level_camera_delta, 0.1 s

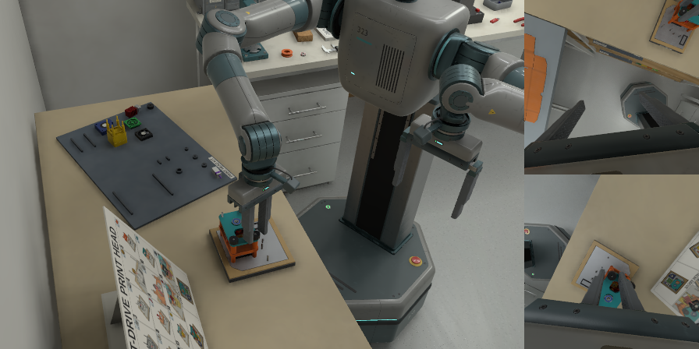R 24 944 880, 0 100 -1, -74 0 -68, 32. L 375 792 859, 0 100 0, -74 0 67, 128. Base. Camera 1043, 3 66 75, 100 -4 0

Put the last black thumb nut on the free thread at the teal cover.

R500495500 L500500500500500500500
